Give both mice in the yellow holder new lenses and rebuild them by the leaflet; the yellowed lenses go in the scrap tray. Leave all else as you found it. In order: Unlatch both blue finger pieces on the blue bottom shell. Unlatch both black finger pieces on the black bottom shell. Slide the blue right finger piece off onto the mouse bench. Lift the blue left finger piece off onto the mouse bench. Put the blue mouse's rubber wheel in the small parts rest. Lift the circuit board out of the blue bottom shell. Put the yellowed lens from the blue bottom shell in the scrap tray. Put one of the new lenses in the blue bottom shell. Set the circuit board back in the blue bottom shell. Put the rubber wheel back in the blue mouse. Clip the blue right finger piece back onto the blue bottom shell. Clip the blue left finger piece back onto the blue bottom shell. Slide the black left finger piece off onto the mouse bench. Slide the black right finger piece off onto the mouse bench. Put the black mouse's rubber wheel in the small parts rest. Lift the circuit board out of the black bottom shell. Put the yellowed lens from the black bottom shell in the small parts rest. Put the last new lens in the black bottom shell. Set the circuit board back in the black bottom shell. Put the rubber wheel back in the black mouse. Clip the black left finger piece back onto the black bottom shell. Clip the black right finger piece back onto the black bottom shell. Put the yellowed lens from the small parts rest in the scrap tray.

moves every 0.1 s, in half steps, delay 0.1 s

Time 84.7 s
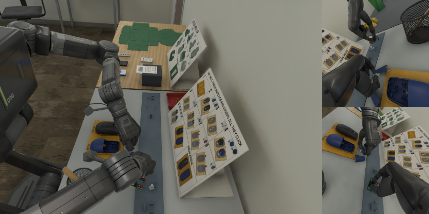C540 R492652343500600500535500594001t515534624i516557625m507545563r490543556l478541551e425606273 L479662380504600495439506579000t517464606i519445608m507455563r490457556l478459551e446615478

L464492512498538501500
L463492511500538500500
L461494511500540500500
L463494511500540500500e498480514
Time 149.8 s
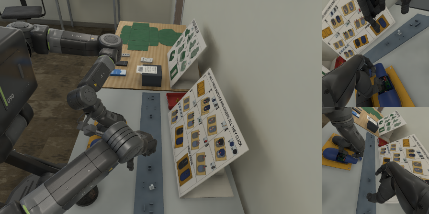C540 R492639352500600499535501593041t515508624i514585625m506543574r490540566l479539560e430604277 L468658383496600499400496493008t517470607i518440609m506455563r490457556l478459551e455600460

L459508508489500497500
L467514506495500498500
L477516503
L487516500
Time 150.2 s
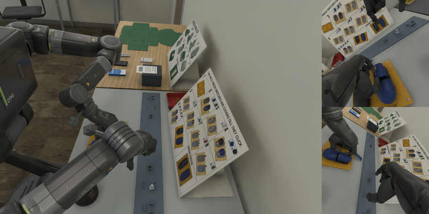C540 R492639352500600499535501594041t515508624i514585625m506543574r490540566l479539560e430604277 L461660385499600493400498494008t517470607i518440609m506455563r490457556l478459551e454603463

L494514501
L496510502
L499508503
hold
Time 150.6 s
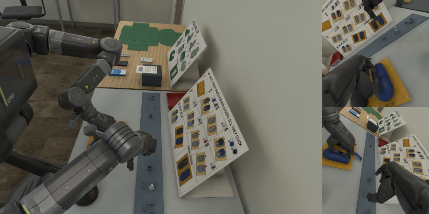C540 R492639352500600499535501593041t515508624i514585625m506543574r490540566l479539560e430604277 L460663384499600493400498494008t517470607i518440609m506455563r490457556l478459551e453605463

hold
R498498501
hold
hold
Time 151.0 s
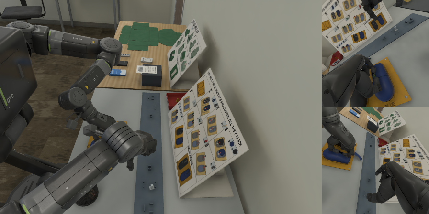C540 R492639352500600499535501594041t515508624i514585625m506543574r490540566l479539560e430604277 L460663384498600493400498494008t518470606i518440609m506455563r490457556l478459551e453606463

L498498501
hold
hold
Lt499498499i502506496l500499500
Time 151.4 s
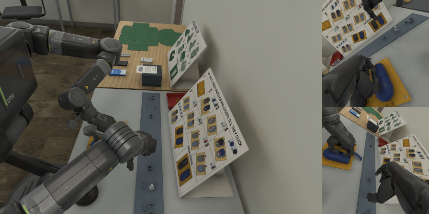C540 R492639352500600499535501594041t515508624i514585625m506543574r490540566l479539560e430604277 L460663384498600493400498494008t517470606i518440609m506455563r490457556l478459551e453606463

Lt499499499i501504497
Lt500500499i500501500l500501500
Lt500501500i499499500l500501500
Lt500502500i499498500
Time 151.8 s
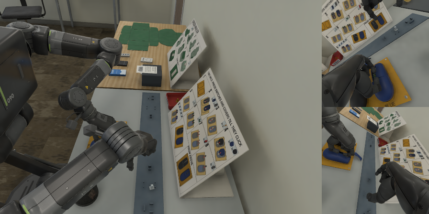C540 R492639352500600499535501593041t515508624i514585625m506543574r490540566l479539560e430604277 L460663384498600493400498494008t517471606i518440609m506455563r490457556l478459551e453606463

Lt500503500i500497500
Lt500504501i500497500
Lt500503500
hold
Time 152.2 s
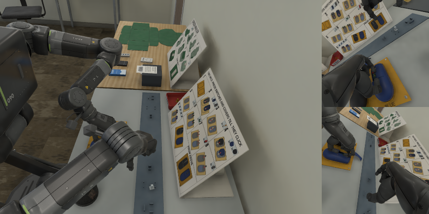C540 R492639352500600499535501593041t515508624i514585625m506543574r490540566l479539560e430604277 L460663384498600493400498494013t517474606i518437608m506455563r490457556l478459551e453606463

L499498503
L499494503
L499490503
L498484501t500499501i500497500m500501504r500501502l501501502
L499484498499500503500t500497500m500502507r500502506l501501505
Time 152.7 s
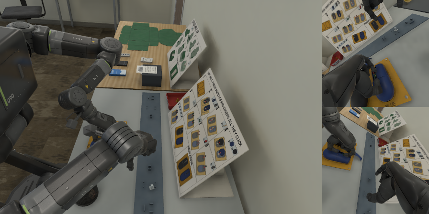C540 R492639352500600499535501593041t515508624i514585625m506543574r490540566l479539560e430604277 L460661384498600493400498494014t518475606i518436608m506455564r490457556l478459551e453605463

L504492491504498512500t500497500i500499499m500502508r500501505l501501504
L509500486507496517500m500500506
L511506483509496518500m500499504r500500502l500500502
L508510489507498514500m500499503r500500502
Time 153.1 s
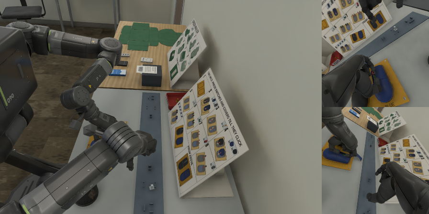C540 R492639352500600499535501593041t515508624i514585625m506543574r490540566l479539560e430604277 L462661383491599496401490492011t518472606i518434608m506457572r490459561l479460555e454604461

L503510496r500500502l500500502
L498510501r500500502l500500502
L498508501r500500502
L498506501
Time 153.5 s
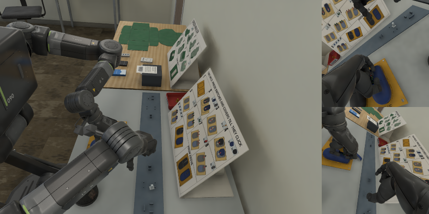C540 R492639352500600499535501593041t515508624i514585625m506543574r490540566l479539560e430604277 L462664381486599499401486491011t517472606i518435607m506456574r490459564l478460558e454606459

Lr500501501l501500501
Lr500501501
hold
Li499500501
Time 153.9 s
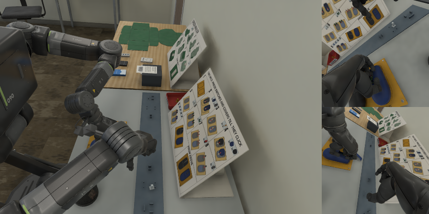C540 R492639352500600499535501594041t515508624i514585625m506543574r490540566l479539560e430604277 L462664381486599498401486491011t517471606i518435607m506456574r490460566l479460559e454606458

hold
hold
hold
L499502503
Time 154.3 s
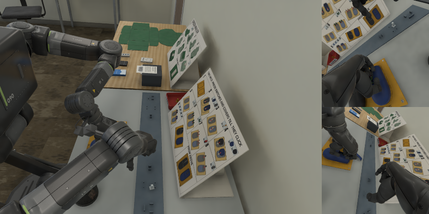C540 R492639352500600499535501593041t515508624i514585625m506543574r490540566l479539560e430604277 L462664381486599498401486491011t517471606i517435608m506456574r490460566l479460559e454606458

Lt500501501i500499500
L497504504
hold
hold
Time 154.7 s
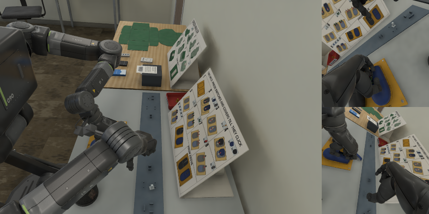C540 R492639352500600499535501594041t515508624i514585625m506543574r490540566l479539560e430604277 L462664381486599498401486491011t518471606i518434608m506456574r490460566l479460559e454606458

Ri500502500
Rt500495501i500507501
Rt500488501i500514501
Rt500483499i501516499 Li499500501
Rt500486498i501512498 Lt499502502
hold
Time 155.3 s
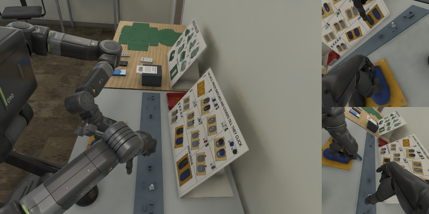C540 R492639352500600499535501594066t515491624i515603625m506543574r490540566l479539560e430604277 L462664381486599498401486491011t518471606i517434608m506456574r490460566l479460559e454606459

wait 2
Lt499502502
Rt501505501i500495501
Rt501510501i500489501 Li499499500
Rt500513501i500489500
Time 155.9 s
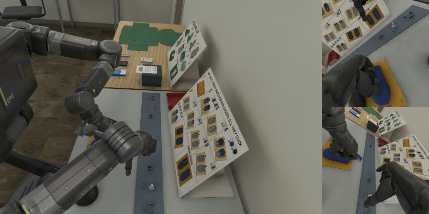C540 R492639352500600499535501594061t515494624i515597626m506543574r490540566l479539560e430604277 L462664381486599498401486491011t517472606i517435608m506456574r490460566l479460559e454606459

Rt500511498i500493498
Rt500511492i500492490
Rt500512484i500488483
Rt501510485i501490485 Lt499502503
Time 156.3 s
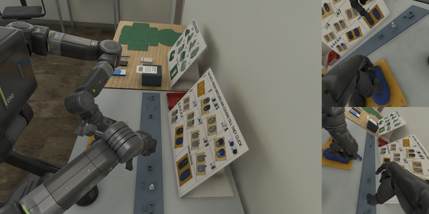C540 R492639352500600499535501593037t516510616i515581616m506543574r490540566l479539560e430604277 L462664381486599498401486491012t517471606i517434608m506456574r490460566l479460559e454606459

Rt500510490i501491492
Rt500505498i499500500
Rt500509497i501493497m500500498r500501498l500500498 L497504504i500501500
Rt501504499i501496499m500500501r499500500l500500499
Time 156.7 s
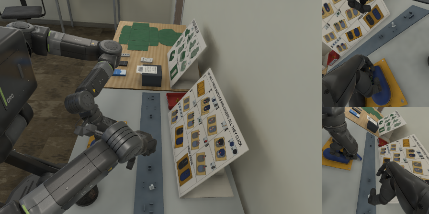C540 R492639352500600499535501593025t516519608i516576609m506543574r490540566l479539560e430604277 L462664381486599498401486491011t517471606i517434608m506456574r490460566l479460559e454606459

Ri501498499m500500501r500500501l500500501 Lt499503502
Ri500499501l500500501
Rt500503499i501494498m500500499r500500499l500500499
Rt499500500i500499500m500501500r499500500l501500500
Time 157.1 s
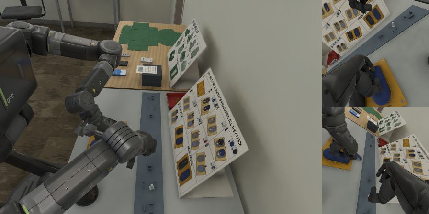C540 R492639352500600499535501593019t517523606i517571608m506543574r490540566l479539560e430604277 L462664381486599498401486491011t517471606i517434608m506456574r490460566l479460559e454606459

Rt500500501l501500500
Rt500499501r500500501l500500501
Lt500503502
Rm500499500 L497502504
L497498504
R497498504500504500500 L497492504t499504502
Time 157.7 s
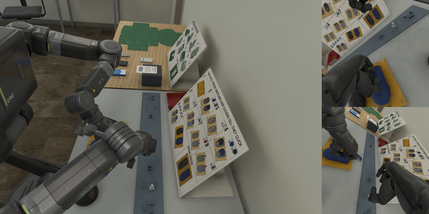C540 R492639352500600499535501594019t517523607i517571608m506544574r490540566l479539560e430604277 L462664381486599498401486491011t518471606i517434608m506456574r490460566l479460559e454606459

R496502509500510500500 L496484502
R491506518500518500500 L501482506499502498500t499502501
R489512526498528501500 L507484512499510498500t500498499
R489514531498536501500 L513490525499518498500e498480539
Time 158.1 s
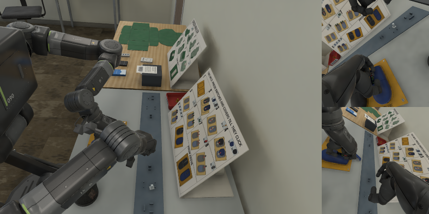C540 R492639353500600500541501591018t517523607i517571608m506543574r490540566l479539560e430604277 L462662382486599498401486491015t517475608i517434608m506456574r490460566l479460559e454605459

R486516534499538503500 L522490538498528496500
R486516534499540503500 L527490547498534496500t500498499
R485518535499540503500 L528488549497538495500
R485516535498540501500 L528488549495538496500
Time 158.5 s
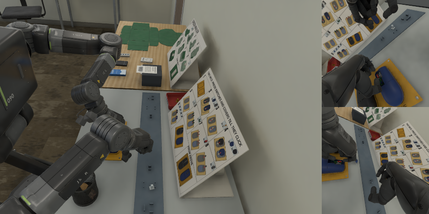C540 R489643359498600499563502578018t517523607i517571608m506543574r490540566l479539560e431605278 L466660388488599500401488508012t517473607i517434608m506456574r490460566l479460559e453601469

R486516534498540501500 L528488549496538497500
R486516534498540501500 L528488549498538496500
R486518534501540502500 L528488549498538496500
R486516534501540502500 L526488550498538496500e466480565
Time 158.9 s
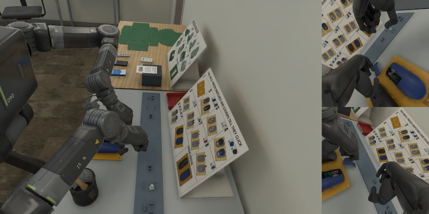C540 R487647366496600499581504558018t517523607i517571608m506543574r490540566l479539560e434608282 L472658397490600501406491534011t517472607i517434608m506456574r490460566l479460559e447598484

R485516532499540503500 L527488551496538497500e465480562
R486516534498540501500 L528488549495538496500e465480554
R486516534498540501500 L529490550495538496500
R486516534498540501500e530514548 L528490549498538496500
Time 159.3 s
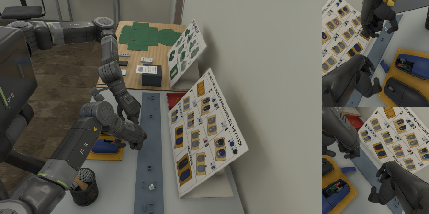C540 R484651373495600500595505530018t517523607i517571608m506543574r490540566l479539560e440612291 L479656408494600501420494560011t517472607i517434608m506456574r490460566l479460559e439594498

R485516532499540503500e529514550 L528490549498538496500
R487516532499540503500e528516553 L527488547498538496500
R487516532499540503500 L528488549497540495500
R485518532498540501500 L529488546497538495500
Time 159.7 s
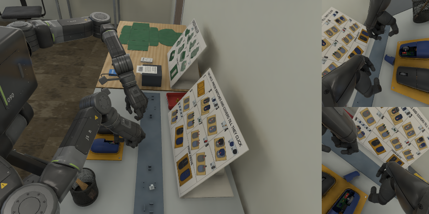C540 R482654379493600501600507507018t517523607i517571608m506543574r490540566l479539560e444614299 L484654417496600501436496577011t517472607i517434608m506456574r490460566l479460559e435592503

R485516532498538501500 L526488545498536496500
R484516531498538501500 L521490536498530496500
R486516530499540503500e516514561 L513494525498522496500
R485518532499540503500e518502560 L507496512499512498500
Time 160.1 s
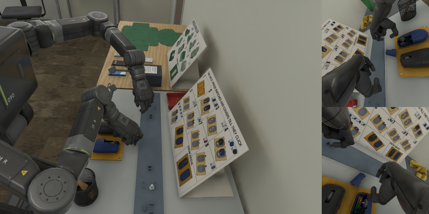C540 R479658386493600503597508476018t517523607i517571608m506543574r490540566l479539560e449620314 L490652426499600500457500591011t517472607i517434608m506456574r490460566l479460559e432594507

R487516532499540503500e520492560
R487516527500536500500e516492552
R490520519500528500500e510496540
R492516511500518500500e505498527
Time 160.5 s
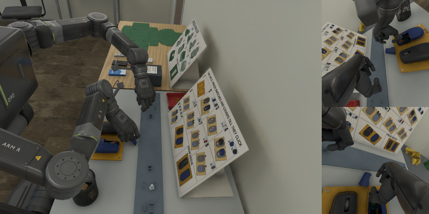C540 R477661392492600504589509454018t517523607i517571608m506543574r490540566l479539560e452619323 L490652427499600500461500592011t517472607i517434608m506456574r490460566l479460559e431594507

R496508505
R498500501500502500500
hold
hold
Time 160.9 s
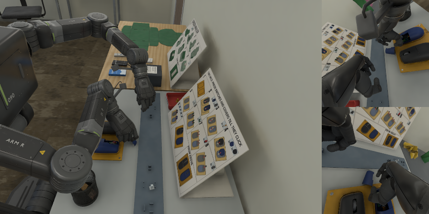C540 R476664393492600504584509447018t517523607i517571608m506543574r490540566l479539560e452619326 L490652427500600500461500592011t517472607i517434608m506456574r490460566l479460559e432594507

hold
hold
hold
L498498496
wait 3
R496508497
R495516496500498500500e501494493
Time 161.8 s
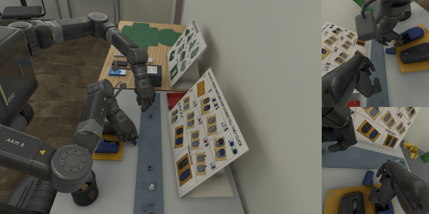C540 R476664394492600504585509447018t517523607i517571608m506543574r490540566l479539560e452619326 L491652427500600500461500592011t517472607i517434608m506456574r490460566l479460559e432594507

R497520495e503490492
R498514496e504488495
Re502494499
hold
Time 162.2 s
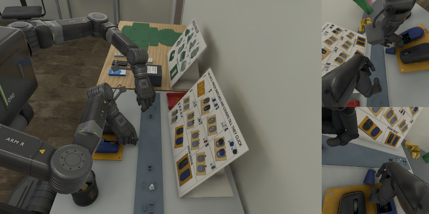C540 R476667393492600504585509448018t517523607i517571608m506543574r490540566l479539560e452617325 L490652427500600500461500592011t517472607i517434608m506456574r490460566l479460559e432594507

R499498498
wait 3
Rt500503500i500497500
R500498500t501509499i501492500
Rt501512499i501488500e504488500
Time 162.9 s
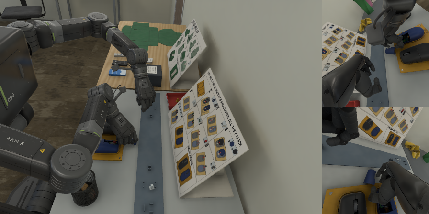C540 R476667393492600504585509448016t517525607i517569608m506543574r490540566l479539560e453617325 L491652427500600500461500592011t517472607i517434608m506456574r490460566l479460559e432594507

Ri501490500
Rt500505500i501495500
Rt500495499i501498498l500500499
Rt500497497i501496496m500500497r500500497l501500497
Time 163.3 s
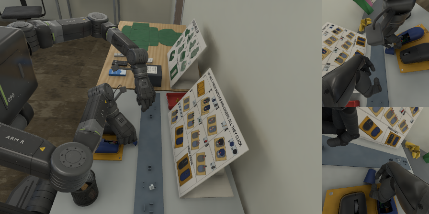C540 R476667393492600504585509448006t518532608i518562609m506543574r490540566l479539560e453615325 L490652427500600500461500592011t517472607i517434608m506456574r490460566l479460559e432594507

Rt500499498
Rt500503499i500495499m500500497r500500497l501501497
Rt500504499m500500497r500500497l501500497
Ri501495499m500500497r500500497l500500498
